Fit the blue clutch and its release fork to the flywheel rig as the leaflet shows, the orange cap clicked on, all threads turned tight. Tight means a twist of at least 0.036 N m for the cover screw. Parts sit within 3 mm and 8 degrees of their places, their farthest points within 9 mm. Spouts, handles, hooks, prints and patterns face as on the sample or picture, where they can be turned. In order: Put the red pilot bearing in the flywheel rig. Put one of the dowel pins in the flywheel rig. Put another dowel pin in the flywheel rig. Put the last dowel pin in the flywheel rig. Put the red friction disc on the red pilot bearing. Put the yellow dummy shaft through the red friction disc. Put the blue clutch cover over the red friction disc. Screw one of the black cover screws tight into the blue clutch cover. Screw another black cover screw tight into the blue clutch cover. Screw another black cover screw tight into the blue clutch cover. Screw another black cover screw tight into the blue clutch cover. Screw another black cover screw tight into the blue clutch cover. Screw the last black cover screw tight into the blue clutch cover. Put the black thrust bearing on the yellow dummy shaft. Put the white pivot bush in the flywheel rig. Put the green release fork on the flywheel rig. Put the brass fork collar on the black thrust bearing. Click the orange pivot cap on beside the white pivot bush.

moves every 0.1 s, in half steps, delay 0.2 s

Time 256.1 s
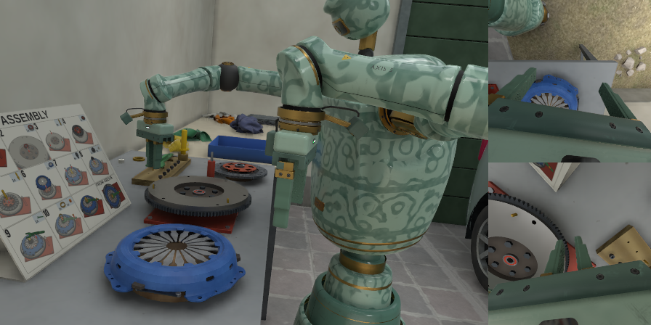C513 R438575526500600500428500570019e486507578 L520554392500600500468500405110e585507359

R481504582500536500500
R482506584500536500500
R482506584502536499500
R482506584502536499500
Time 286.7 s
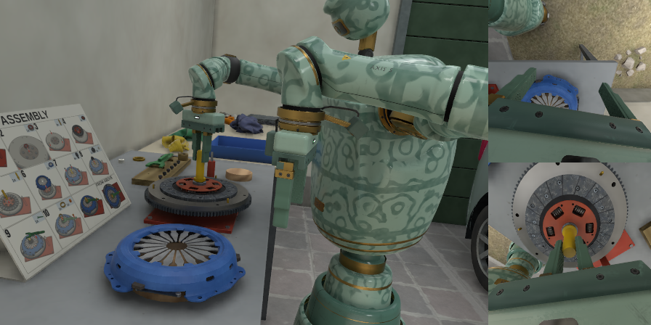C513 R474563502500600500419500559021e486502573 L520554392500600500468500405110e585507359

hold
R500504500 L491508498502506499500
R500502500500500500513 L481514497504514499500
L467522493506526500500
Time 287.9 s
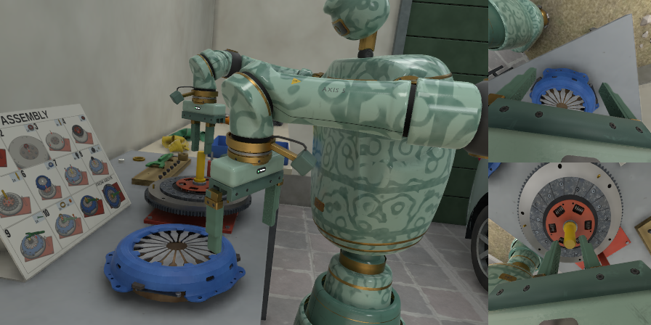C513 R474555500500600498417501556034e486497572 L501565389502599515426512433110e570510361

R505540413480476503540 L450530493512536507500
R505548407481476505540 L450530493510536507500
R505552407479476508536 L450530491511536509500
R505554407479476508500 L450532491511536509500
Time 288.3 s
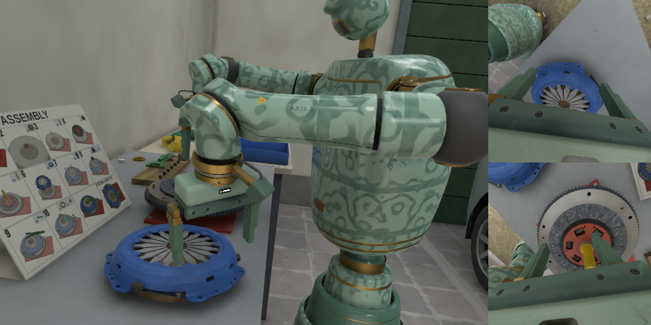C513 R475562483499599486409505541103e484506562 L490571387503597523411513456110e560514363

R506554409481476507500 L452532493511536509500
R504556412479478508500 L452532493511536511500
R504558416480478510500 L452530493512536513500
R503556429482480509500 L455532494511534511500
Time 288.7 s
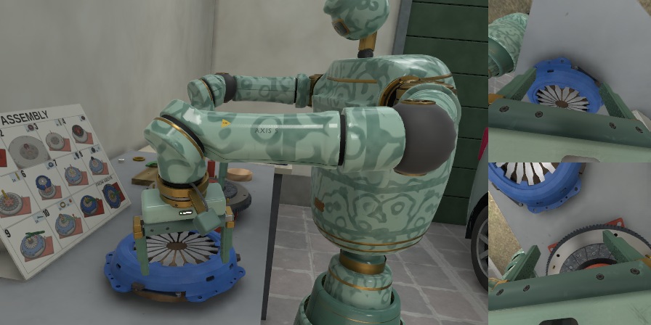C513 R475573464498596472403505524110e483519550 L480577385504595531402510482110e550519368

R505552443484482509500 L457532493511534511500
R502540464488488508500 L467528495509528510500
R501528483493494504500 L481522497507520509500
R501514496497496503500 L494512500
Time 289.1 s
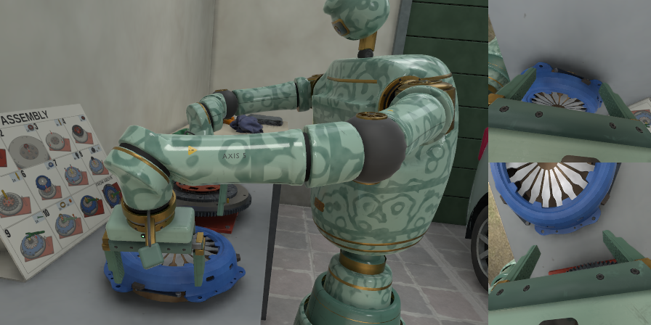C513 R476583452497593463401501511110e486530544 L471583384505592538400503506110e540524376

L498506501
R500502500
hold
hold
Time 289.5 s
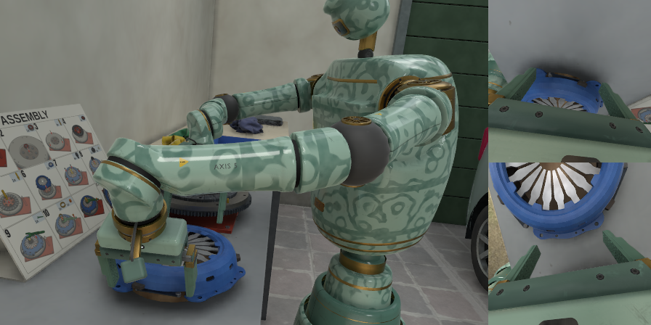C513 R476585451497592461400500510110e486531544 L470585384504592539400500510110e538525378

R502508501 L502506499
R502516501 L502514501
R501528502 L502526501501500502500
R500536500 L502532501
R502538499 L503532503
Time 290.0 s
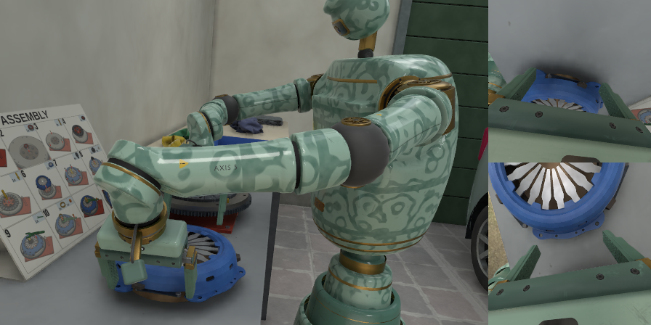C513 R476587451496592461400500510110e487533544 L470587384504592539400500510110e538527378

R502532499 L501528504
R501524496 L502520506e500500500
R500516494 L503514510
R500510492 L501508510
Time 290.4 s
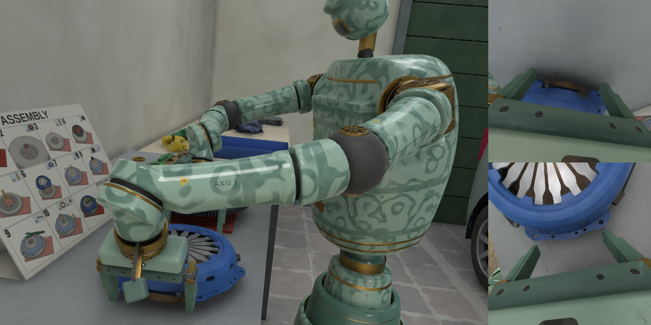C513 R476594451497592461400500510110e488537543 L470593384503592539400500509110e538529378

R499504490 L503504510
R499500490 L501500510
R501498489 L503500510
R501498489 L501498512
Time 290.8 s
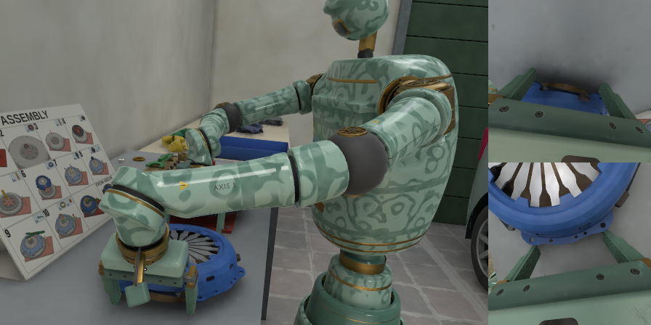C513 R476596449497592461400500510110e489538541 L470594387503592539400500509110e539529378

R500496484 L502498516
R501494481496500501500 L502496520
R500492477 L501494525
R501488475 L499490527
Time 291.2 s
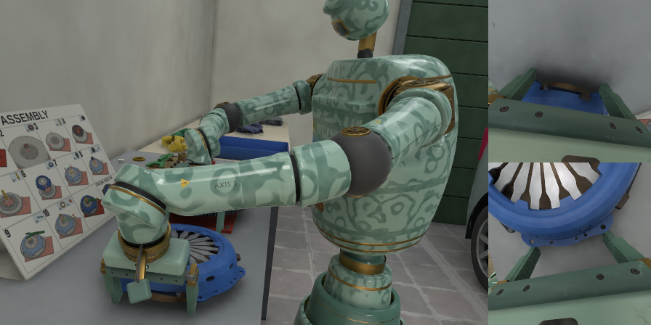C513 R475596449497593463400500509110e489537540 L471594386503593537400500509110e540529377

R501480475 L500482529
R503472474 L498476532
R504464476 L498468532
R504460478 L500464535
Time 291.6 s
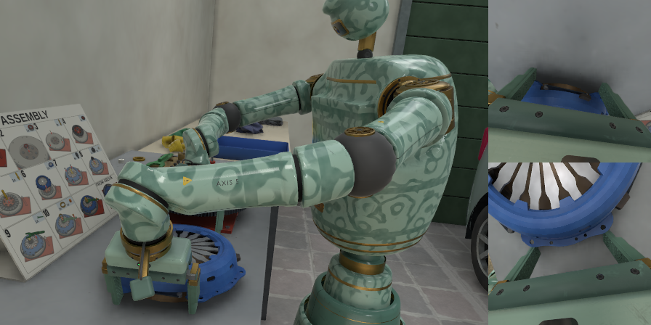C513 R475596448498594465400501508110e488536538 L471594386503593535400500508110e541528376

R504462478 L500468535
R504468478 L500476535
hold
hold
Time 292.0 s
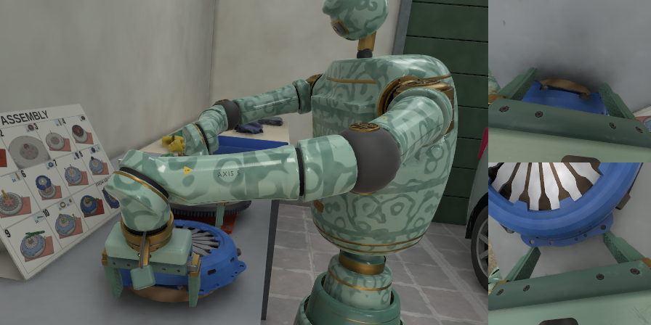C513 R475592448498594465400501508110e488534538 L471590386503594535400500508110e541526375

hold
R504474478 L499480534
R505466480 L499472534
R505454480 L498460532
R503442482 L498448532
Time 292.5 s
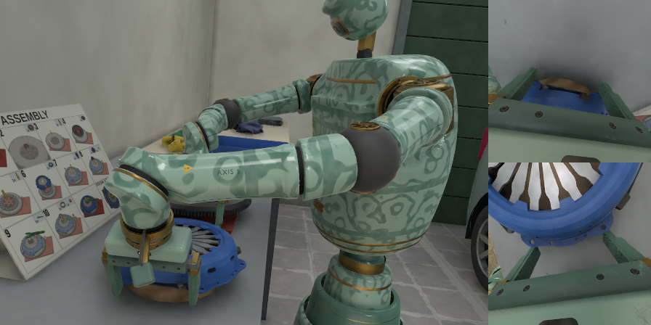C513 R475591448498594465400501508110e488534538 L471589386503594535400500508110e542526375

R503430482 L498434532
R504420484 L499424534
R506414490 L500418537
R507410494 L500416544
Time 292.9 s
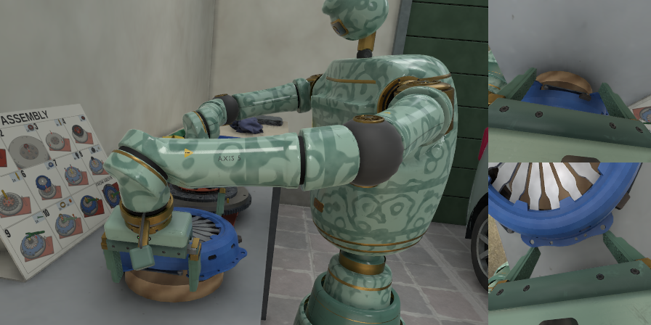C513 R475583448498594465400501509110e486528539 L471581386503594535400500508110e542522374

R507414502490504503500 L500418552e498460499
R505416509 L498420559
R505424519 L498424569
R506428528 L501430577511502503500
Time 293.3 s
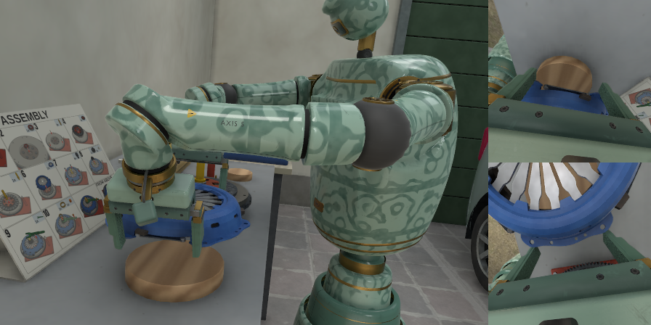C513 R475569451497594465400500510110e484520543 L471567389504594535400501509110e542515373

R506438538 L501438585
R507444542 L501446591
R507456548 L502454595
R508462550 L502462597
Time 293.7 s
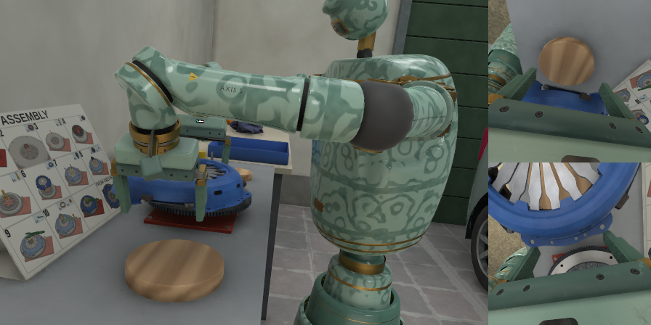C513 R475559461496594465401500510110e483514553 L471557399504594535400501509110e542511373

R508470552 L503470601511502501500
R509474554 L503474601
R507480554 L504478603
R506482552 L503480601513502503500
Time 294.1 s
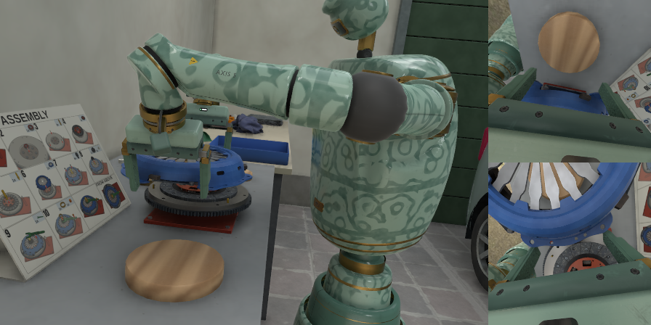C513 R476555475496594465401500511110e484512567 L471554413504594534400501510110e539509375

R508484552 L505480600e478490519
R508484552 L505480600e477488521
R508484552 L505480600
R509484554490500501500 L506482602
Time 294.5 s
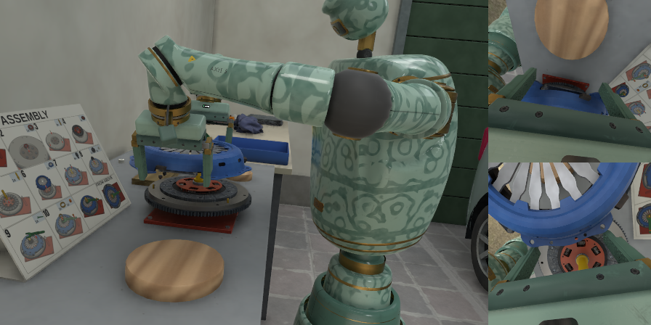C513 R476555489496594465401500511110e487513581 L471554427504594534401501510110e535508379

R509484554 L508482602
R508484552 L508482602
R508484552 L507480600
R508486552 L507480600511502501500
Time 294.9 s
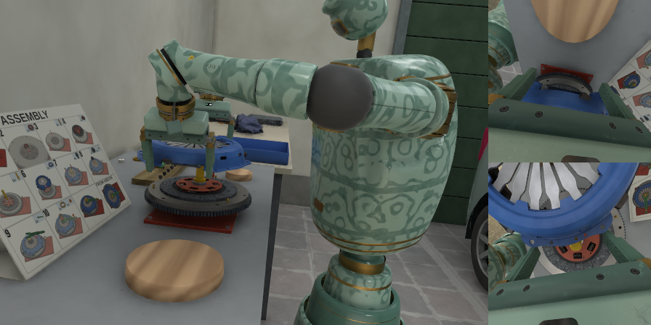C513 R476555504496593465401500511110e494514595 L471554442504594534401500510110e530508384

R508486550 L509480599
R510486551 L509482599
R509484547 L508480597
R509486545 L510480595
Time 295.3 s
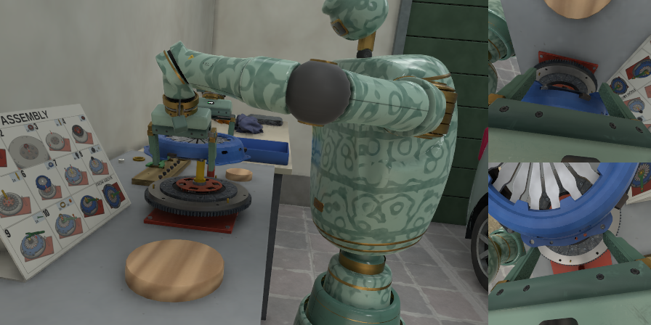C513 R477555519496593465401500512110e503514607 L471554456504594534401500511110e524507391

R508486535490500503500 L509480585e477490538
R509486525 L510482572e483490530
R507484509 L510480557
R508486498 L511482547
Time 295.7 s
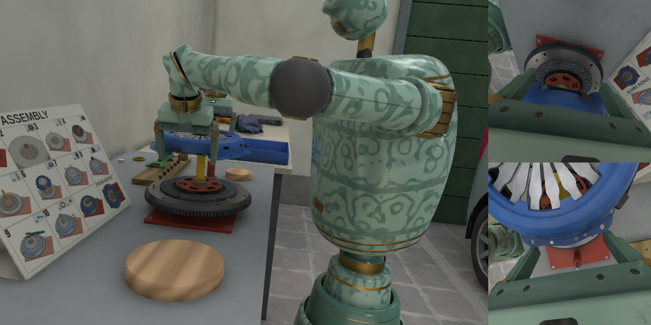C513 R477555531495593465401500512110e511514615 L471554469504594533401500511110e520506398

R507486488
L509482531
hold
hold
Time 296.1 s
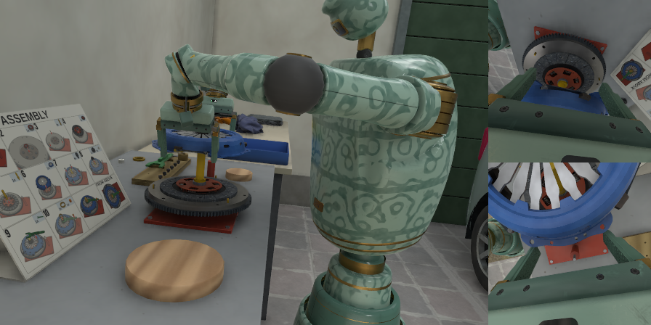C513 R477555535495593465401500512110e513514617 L471554472504594534401500511110e519505400

R506486478 L512484528
R506490478490496501500 L514488527513498501500
R508500475 L514498527
R508512475 L514508527
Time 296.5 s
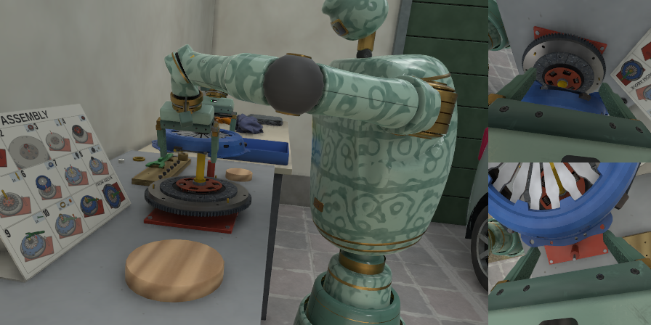C513 R477555535495594465401500512110e513514617 L471554472504594534401500511110e519506400

R508524475490496501500 L512520528513498501500
R508532475 L512528530
R508538475 L512532530
R508538475 L512534530
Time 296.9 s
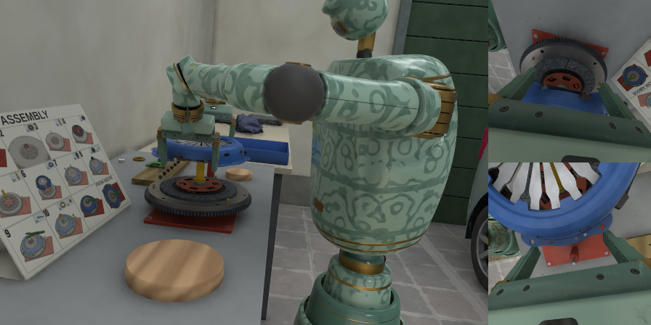C513 R477563534495594465401499511110e513517617 L472562472503594534400500510110e519510399

R508536475 L511532532
R508532475 L511530532
R508522475 L509520533
R508512475 L511512530
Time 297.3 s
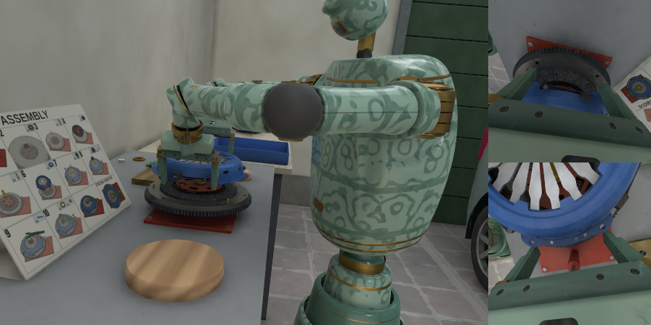C513 R477574534496594466401499511110e514521617 L472572472503594534400500510110e519517399

R508502475 L511500530
R506494476 L509492531
hold
R506486476
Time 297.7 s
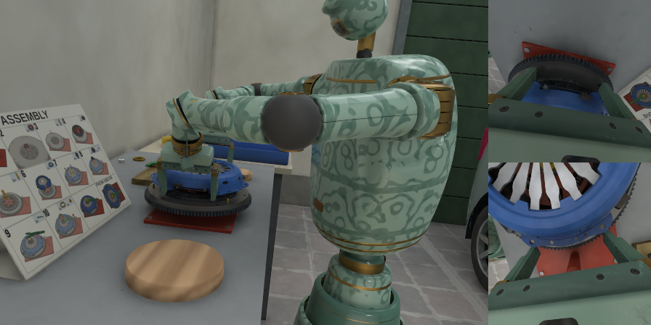C513 R478578534496594465401499511110e514523617 L472577472503594534400500510110e519520399

hold
hold
R506488476 L509484531511500501500
R506492478488498501500 L508488529
R506494478 L508490529
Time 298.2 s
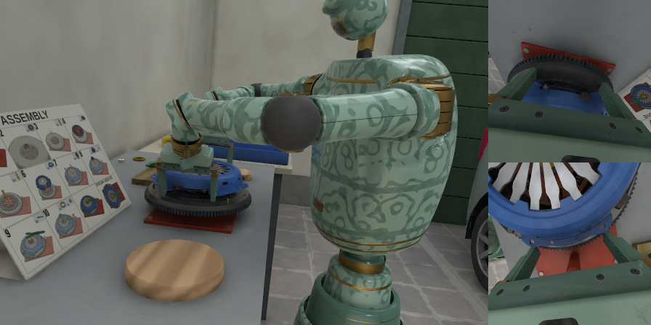C513 R477579534496594465401499511110e514523617 L472577472503594533400500510110e519520399

R506494478 L508492529
R506494478 L508492529
R506494478 L508490529
R506492478 L506488529
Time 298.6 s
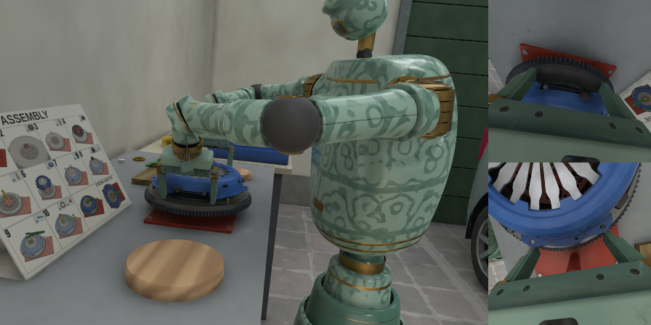C513 R478581534496594465401499511110e514524617 L472579472503594533400500510110e519521399

R506490478 L506488529
R504488478 L506486529
R505488480 L509486531
R504488478 L507486531
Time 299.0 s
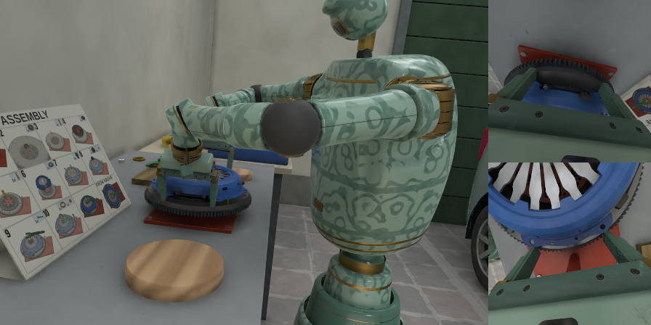C513 R478582534495593465401499511110e514524617 L472581472503594533400499510110e519522399

R504488478 L506484529
R504488476 L506480528
R505484474 L509480526
R508484475
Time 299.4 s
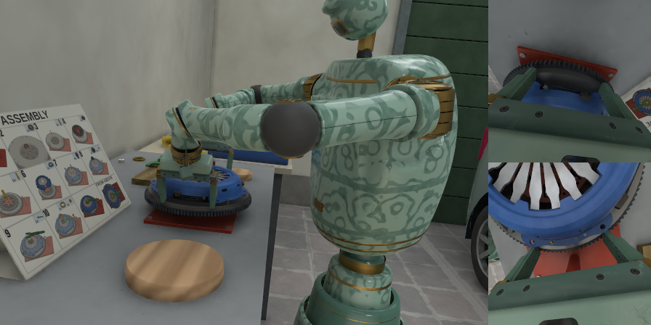C513 R477583534496593465401499511110e514525617 L472581472503594533400500510110e519522399

R511484478 L512482530
R509486479 L511484530
R504488478 L509486531
R504490478 L506488529
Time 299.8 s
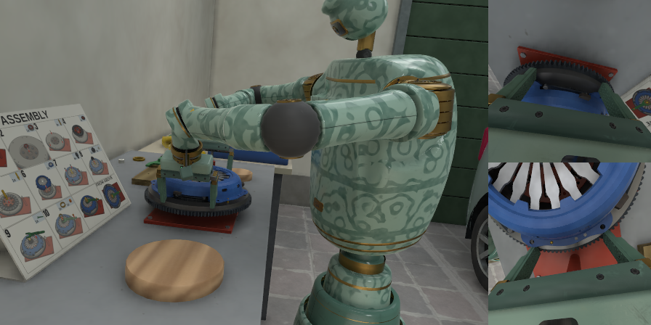C513 R478583534495593465401499511110e514525617 L472581472503594533400499510110e519522399

R504492478 L506488529
R504494478490498501500 L506490529
hold
hold
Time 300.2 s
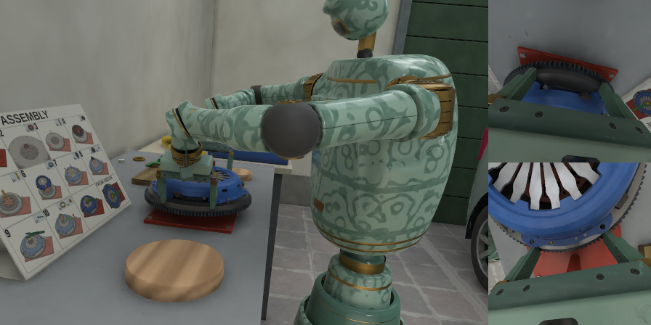C513 R478583534496593464401500511110e514525617 L472582472503594534400500510110e519523400

R505494480 L507490525
R506496484 L506492521
R505498488 L507494517
R506500490 L506496513
R507500494 L504496507
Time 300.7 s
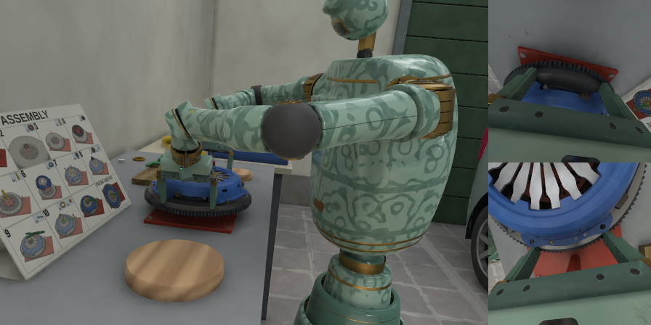C513 R478583534496593464401500511110e515525617 L472582472504594535400500510110e520523399

R505498496 L505496503
R506498500 L503496497
R504498507 L501500489
R504502513496500501500 L500504484
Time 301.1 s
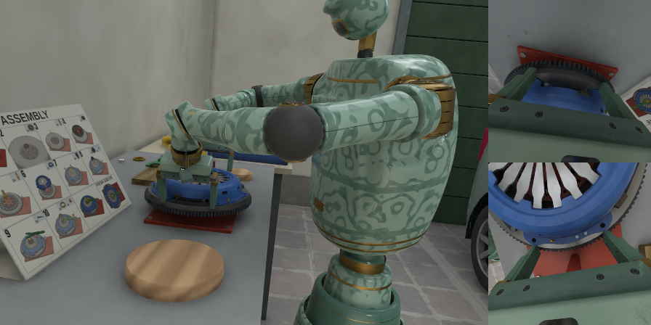C513 R478583535496592462401500510110e516525618 L473581472503593537401499510110e520524398

R502506514 L500506485
R503506510 L499506490500500500500
R501502504
hold
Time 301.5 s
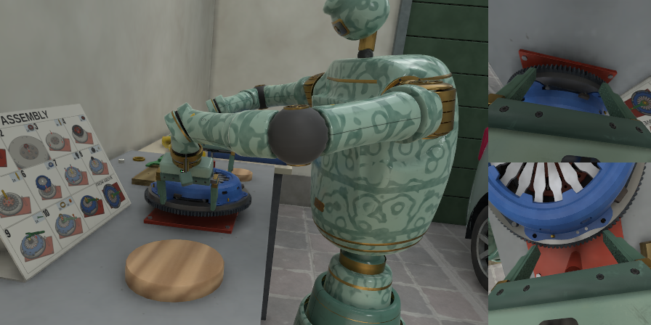C513 R479584537496592460401500510110e518524620 L472582469503592538400499510110e522525396

hold
R501494502 L502492499
R501484504 L501482498
R502470506 L500468494e498470494
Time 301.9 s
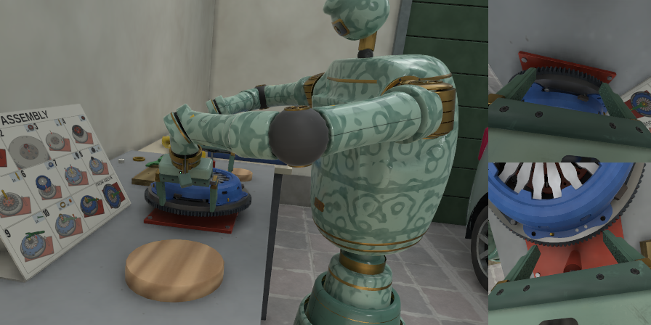C513 R479583537496592460401500510110e519524620 L472582469503592538400499510110e522524396

R503456510502502499500 L503458489
R497440511505506496500 L515454471496496499500
R487428512510512493460 L532460450491492496500
R462426519516520491460 L544468434489492497500
